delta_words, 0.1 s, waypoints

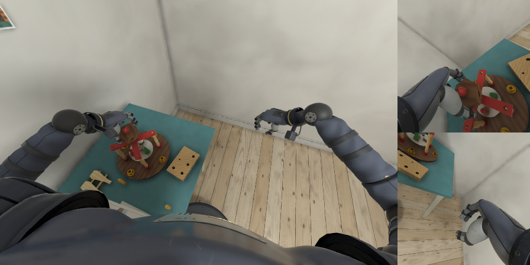R 289 554 361, 3 100 5, -71 -1 70, 30, tips 15 25 124, 24 69 125, 7 70 126, -9 40 65, -21 39 60. L -297 519 328, 0 100 1, -35 1 -94, 86, tips 15 4 124, 24 -97 125, 6 -97 125, -10 -41 65, -22 -39 60. Base. Camera 752, 0 85 53, 100 0 0

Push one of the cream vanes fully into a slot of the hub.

R away 1 close 1t500500500m500500500l500500500 L up 1 tipright 1 close 1t500500500i500500500m500500500r500501501l500500499 B500500500
